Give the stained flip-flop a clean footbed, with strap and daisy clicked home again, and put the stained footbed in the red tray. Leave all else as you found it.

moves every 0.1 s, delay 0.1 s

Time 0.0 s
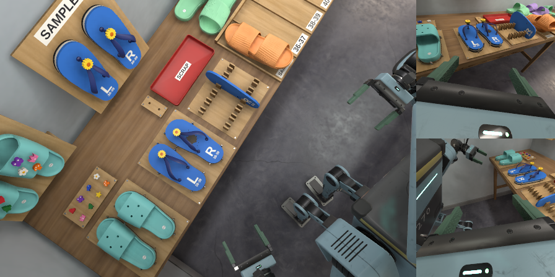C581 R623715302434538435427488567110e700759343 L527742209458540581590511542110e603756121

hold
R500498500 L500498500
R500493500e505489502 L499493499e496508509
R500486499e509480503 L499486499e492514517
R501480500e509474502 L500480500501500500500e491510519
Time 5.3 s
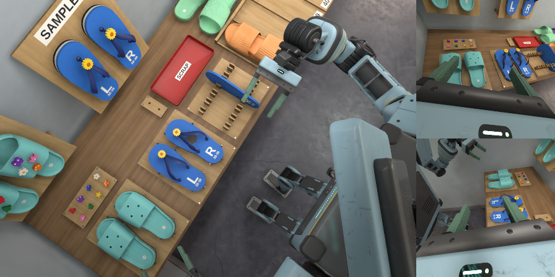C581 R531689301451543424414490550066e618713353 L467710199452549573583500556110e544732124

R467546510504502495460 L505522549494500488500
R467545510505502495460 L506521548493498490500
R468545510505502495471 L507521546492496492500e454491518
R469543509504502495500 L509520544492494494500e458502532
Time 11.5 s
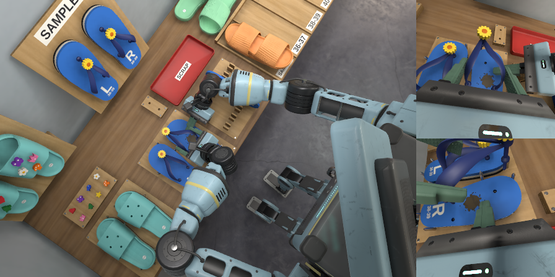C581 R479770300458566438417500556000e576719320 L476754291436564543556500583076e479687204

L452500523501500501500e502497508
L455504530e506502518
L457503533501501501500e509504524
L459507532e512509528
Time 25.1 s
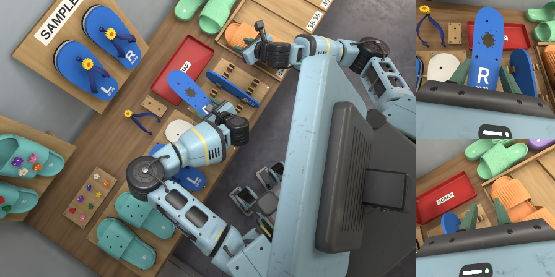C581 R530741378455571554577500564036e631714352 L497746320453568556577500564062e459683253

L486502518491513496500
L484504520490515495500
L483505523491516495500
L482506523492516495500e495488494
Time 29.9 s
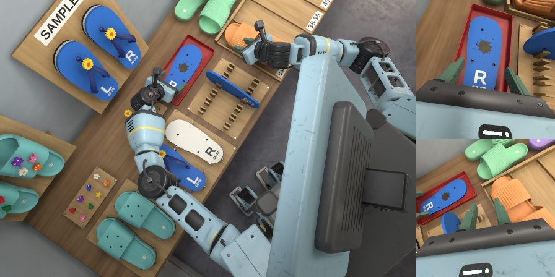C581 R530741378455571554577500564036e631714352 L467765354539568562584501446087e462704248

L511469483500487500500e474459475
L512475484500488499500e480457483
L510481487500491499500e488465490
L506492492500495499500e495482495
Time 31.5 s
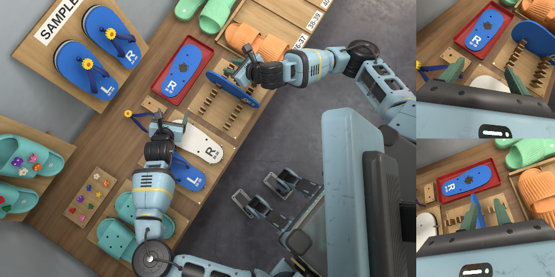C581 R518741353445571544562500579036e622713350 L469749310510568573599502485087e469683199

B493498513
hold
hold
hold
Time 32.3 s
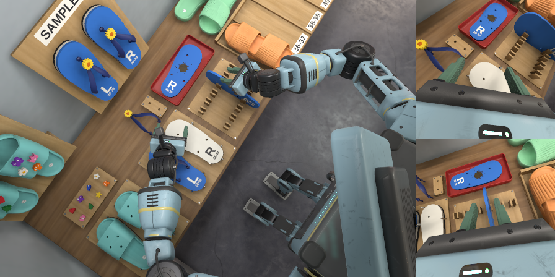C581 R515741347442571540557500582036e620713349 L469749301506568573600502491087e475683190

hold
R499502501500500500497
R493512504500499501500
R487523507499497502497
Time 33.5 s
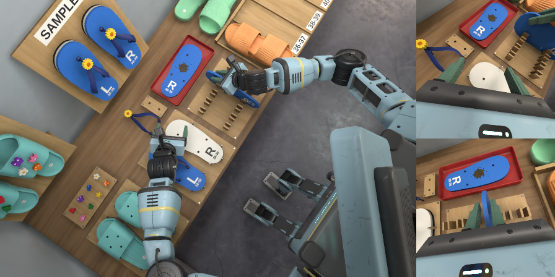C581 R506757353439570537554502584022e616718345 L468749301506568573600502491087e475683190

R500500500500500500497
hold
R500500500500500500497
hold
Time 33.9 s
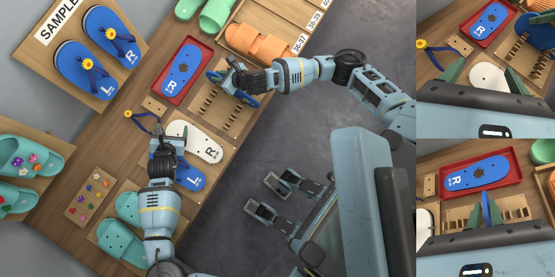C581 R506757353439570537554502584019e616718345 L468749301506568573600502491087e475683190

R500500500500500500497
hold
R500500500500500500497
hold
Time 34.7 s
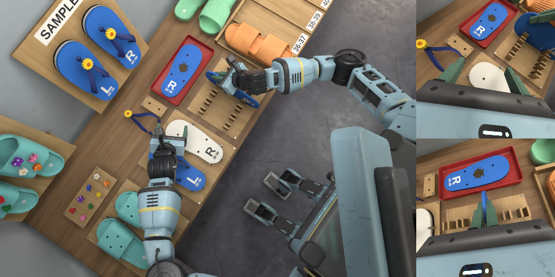C581 R506757353439570537554502584006e616718345 L468749301506568573600502491087e475683190

R500486500 L501502500505499498500
R499471500500500500508 L502504501509497496509
R496460498498500501500 L503505500513496494500
R492461494494500503500e493485507 L504503501515495493510
R484474488489500506500 L505504499514493492500
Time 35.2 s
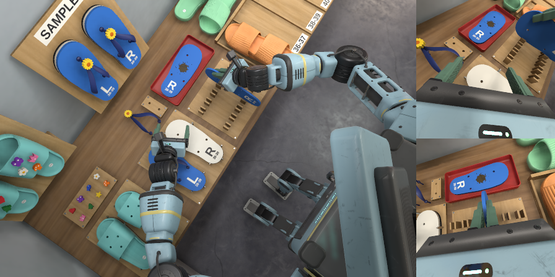C581 R506747353439570537554503584006e615715347 L469750302506558581600497494096e475689186

R478490484486500508500 L505501499514492491500
R475500482484499509500 L508497500513491491500
R475501482483499509500 L510495499511489491500
R475500482483499509500 L511488500508488490500
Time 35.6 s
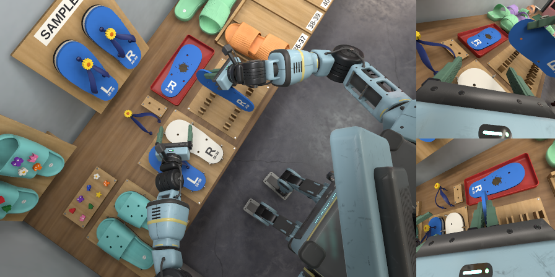C581 R497740346431569523552525582006e610715346 L472751301502541591599484504097e477697181

R475500482483500509500 L511490497505486490500
R475499482484500509500 L511488497503485490500
R475499481484499509500 L512488496501485490500
R475499482484499509500 L514487497499485491500
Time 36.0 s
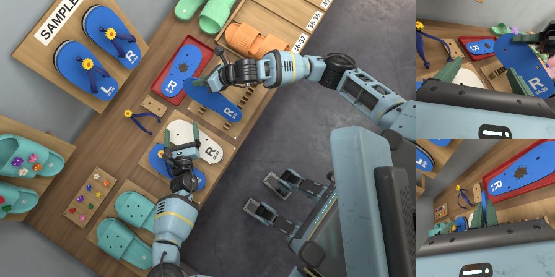C581 R486740339423563506547551572006e605718341 L477746300489533594593469522097e474683186

R476499482484499509500 L515487497498485491500
R476499483484500509500 L515486497497485490500e501484512
R476500482484500508500e486504488 L516487497496485489500e502486512
R479499484486500507500e487502489 L518488497496486489500e503485515
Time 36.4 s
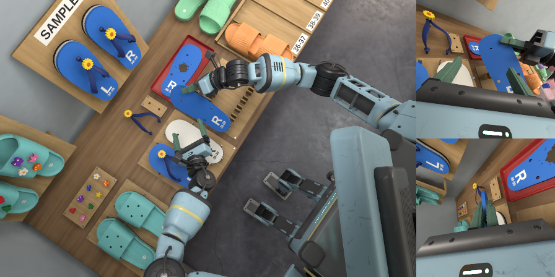C581 R476739331415552491538572558006e599722335 L483740298473538589580458542097e474674192

R484497489489499506500 L519488498496486489500
R492500494493500504500 L519490498496486489500
L519491497496487489500
R500500500500500500500 L517493497497489490500
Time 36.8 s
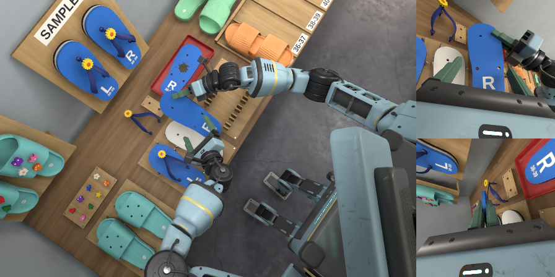C581 R469739326411542483530584545006e595723331 L490736297462549579562450560097e476668198

R500499500 L513494498498492492500
L507497499499495496500
L502499500
hold
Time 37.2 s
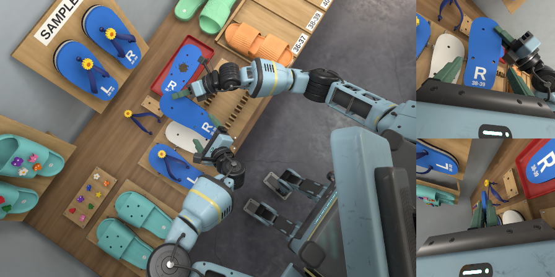C581 R469739326411542483530584545006e595723331 L496733296458556572548446569097e477666203

hold
R500500500500500500509 L499510507500501499500
L498520513499501498500
L499523514
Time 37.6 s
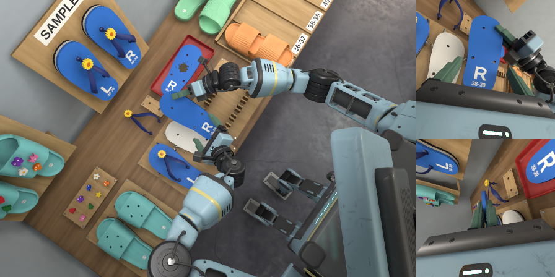C581 R469739326411542483530584545007e595723331 L496736298459556572548446569097e477667204

L500518511
L501510506
hold
hold
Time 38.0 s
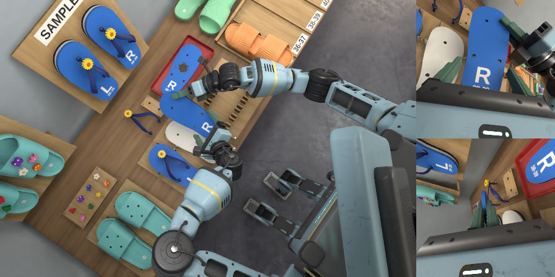C581 R469739326411542483530584545007e595723331 L496742302460557572547446569097e479673208

hold
L500501500500500499494
hold
L500500500500500500494
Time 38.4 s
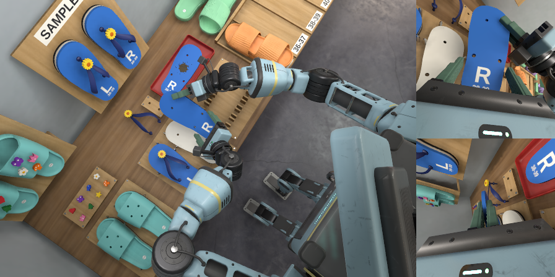C581 R469739326411542483530584545007e595723331 L496742302460557572547445569091e479673208

hold
L500500500500500500494
L500500500
R500500500500500500509 L499500500500500500494
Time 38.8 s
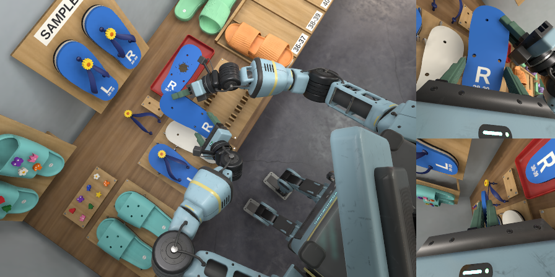C581 R469739326411542483530584545007e595723331 L496742302460557572547446569081e479673208

hold
L499500500500499500494
hold
R500500500500500500509 L500500500500499500494
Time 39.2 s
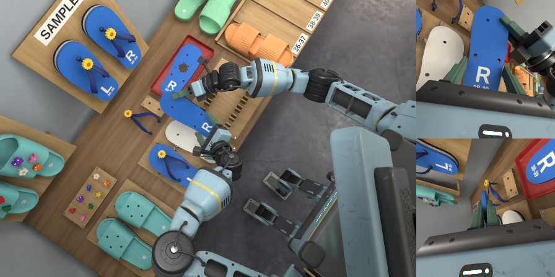C581 R469739326411542483530584545008e595723331 L496742302460557572547446569075e479673208

hold
L500500500500500500494
hold
L499500500500500500494
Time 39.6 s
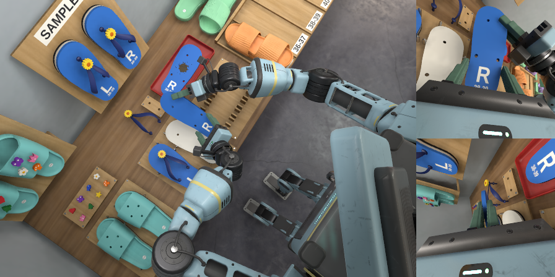C581 R469739326411542483531584545008e594723331 L496742302460557572548446569069e479673208

hold
L499501500500499500494
R501499500
R501499500500500500509
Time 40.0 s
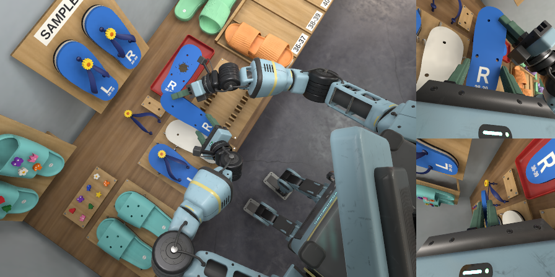C581 R468739326411542483530584545008e594723331 L496742302460556572548446569065e479673208

L500500500500499499494
hold
hold
L500501500499500500494
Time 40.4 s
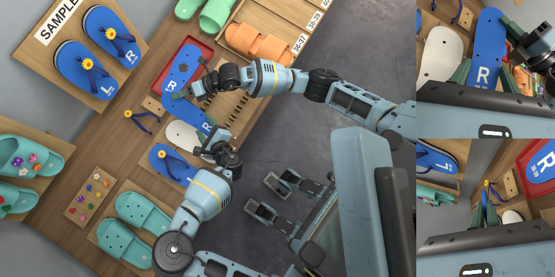C581 R469739326411542483531584545008e595723331 L496742302460556572547445569062e479673208

hold
L499500500500499500504
hold
L499500499500499499504
hold
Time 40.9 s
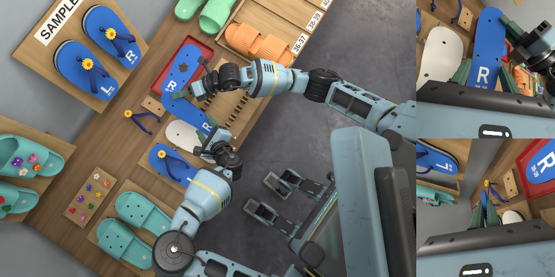C581 R469739326411542483530584545008e595723331 L496742302460556572548445569060e479673208

hold
L500501500499499500504
hold
R501500501500500500526 L499501500500499499508
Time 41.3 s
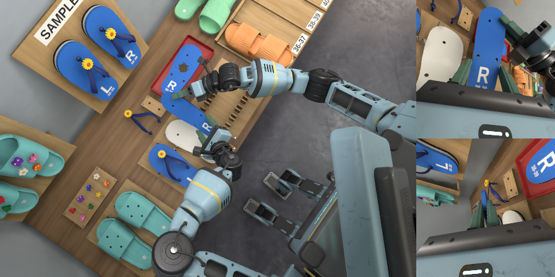C581 R469739326411542483531584545008e595723331 L496742302460556573548445569058e479673208

L499500499500499499500
R500500500
R500500499 L501499501
L501500501500500500508
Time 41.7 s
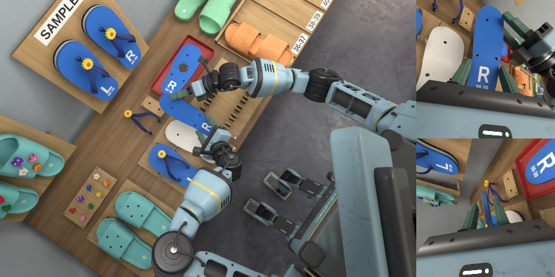C581 R469739326411542483531584545034e595723331 L496742302460557572547445569060e479673207

L500500500500500500508
R502499500 L500500500
R514493503 L500500500500500500508
R528487506501499500500
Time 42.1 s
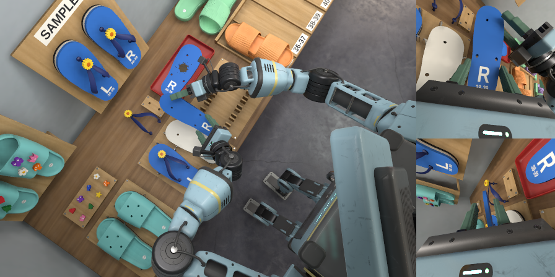C581 R469738326411542483531584545034e595723331 L496742302460557572547445569061e479673208

R537485508505497500500 L501500500500500500508
R539487507510494499500 L501500499499500501500e501496503
R531491506514492499500 L501504494496500503508e502494506
R522495504516491499500 L503509489492500505500
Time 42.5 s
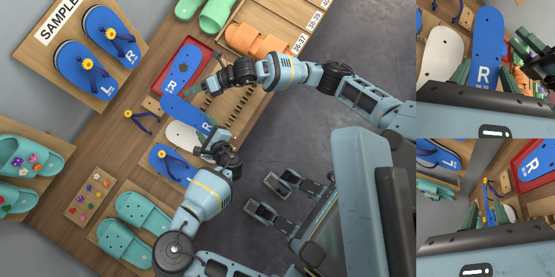C581 R483733329412544482529580553034e608723339 L496742302460557572547446570062e479672208

R517498503517491499500 L504514483489499508500
R516498503517491499500 L505516479486499509508
R517499503517490499500 L506518477484499510500
R517498503517490499500 L506518477484499510500
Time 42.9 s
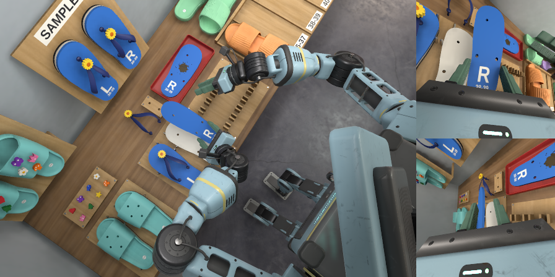C581 R492732330415549483522564574034e614719344 L497748295453563562551462577063e481670213

R516499503517491499500 L505519478484499510500e508506515
R516498503517491500500 L503521480485500510508e507515512
R516498503517491499500 L502525486487500509500e507520513
R516500504517491499500 L501526492490499506500e507524511
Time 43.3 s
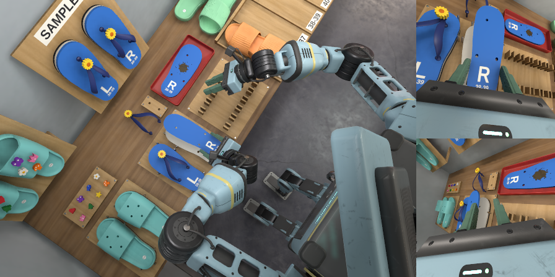C581 R499731332417554485511542590034e620714348 L499756285443568547555489583063e484673219

R516499504517490499500 L500516498495499503500
R516497504517491499500
R516498503516491499500
R514499503515492499500
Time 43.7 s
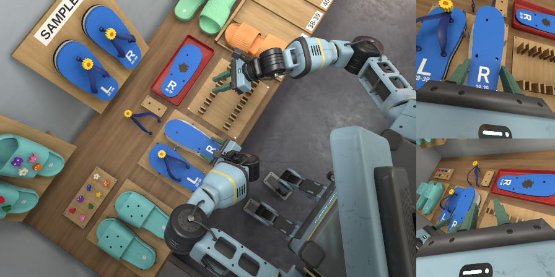C581 R506730333420559488499518598034e625710352 L499763284439568540554500584064e486679222

R510499503511494499500
R506499501506497500500
R503500501503499500500 L500500500
hold
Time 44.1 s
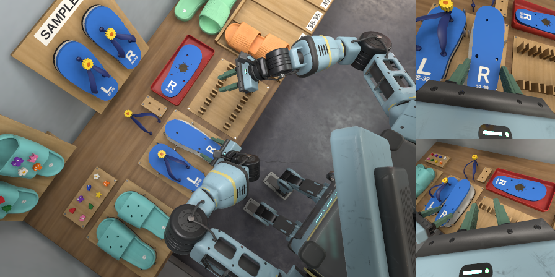C581 R510730334421561492490501600034e629707353 L500763283439568540554500584064e486679222

hold
hold
L500507499500502501500e498512495
L500514499500504502500e497521491
R500500499 L499516498e499519493
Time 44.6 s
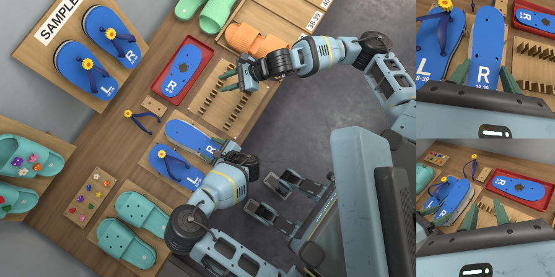C581 R511730334422561492490500599034e629707353 L500764283439568540555500583064e486681221

L499511500
L500510500
L501510500
L500506500
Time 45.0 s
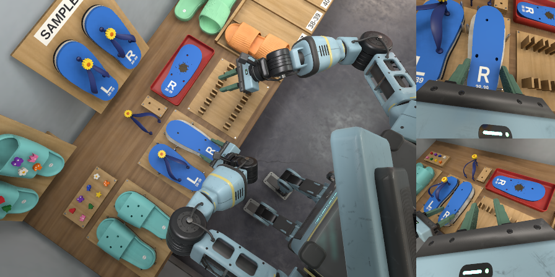C581 R511730334422561492490500599034e629707353 L500770283439567542557501582064e486687220

hold
hold
L500500500500500500534
hold
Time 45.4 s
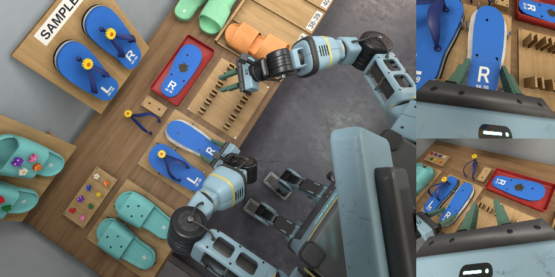C581 R511730334422561492490500599034e629707353 L499771283439567542557501582064e486688220

hold
hold
hold
hold
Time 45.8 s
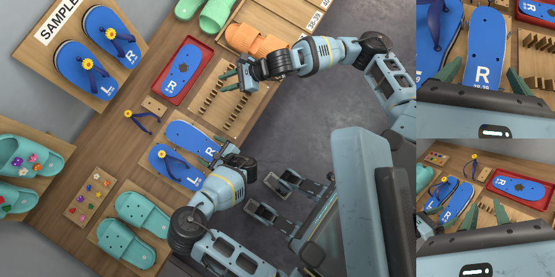C581 R511730334422561492490500599034e629707353 L499771283439567542557501582098e486688220

L499488500
L496476501
L482472508
L468477513
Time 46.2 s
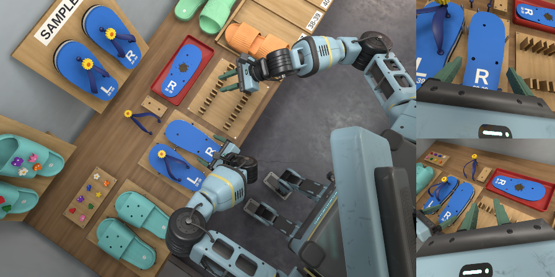C581 R511730334422561492490500599034e629707353 L499766283439567542557501582098e485685219

L459479517501499501500
L457482518
L456485519501500501500e496485495
L456488519501500501500
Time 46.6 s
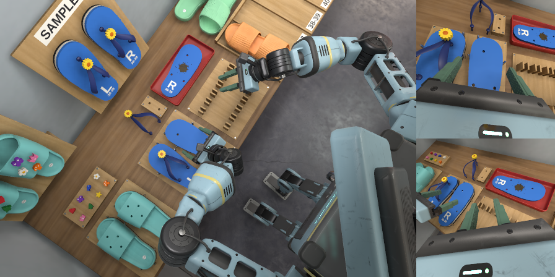C581 R511730334422561492490500599034e629707353 L483757290438566542557501582098e482677214

L455493519
L454496520501500501500
L454500519501500501500
L457502518
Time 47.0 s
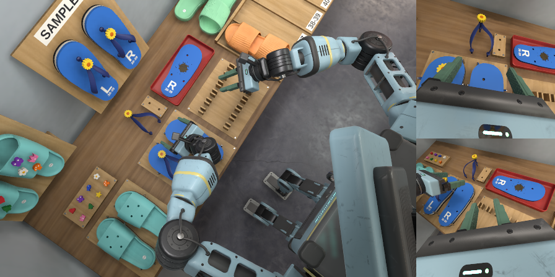C581 R511730334421561492490500599034e629707353 L464754299437565543556500583098e481674214

L465501515501500501500
L474501511
L486501506
hold
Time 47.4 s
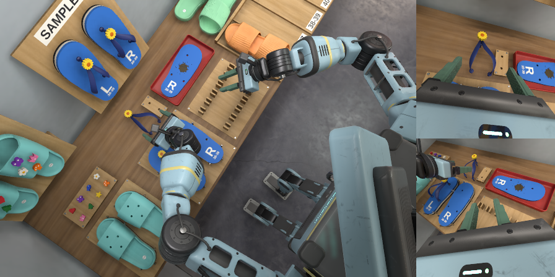C581 R511730334422562492490500599034e629707353 L448754305437564543556500583098e483677217

hold
hold
hold
L495511503500499500500
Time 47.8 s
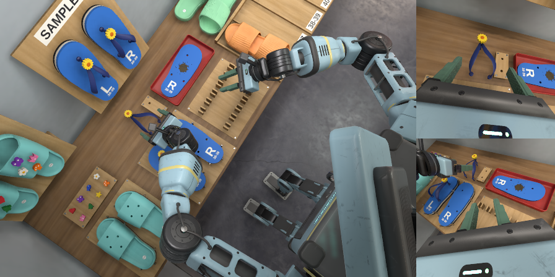C581 R511730334422561492490500599034e629707353 L447754306437564543556500583098e483678217

L489521505e507523506
L486528507e509529509
L485526507
L489525507
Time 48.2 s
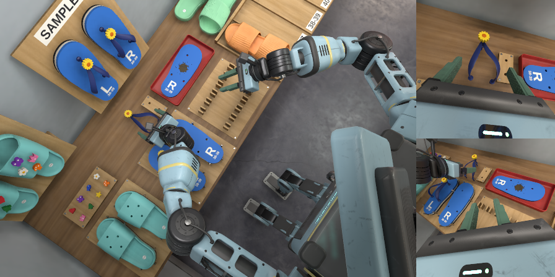C581 R511730334422562492490500599034e629707353 L442763308436564543556500583098e485685219

L491516506500500500500
L495509503
hold
hold
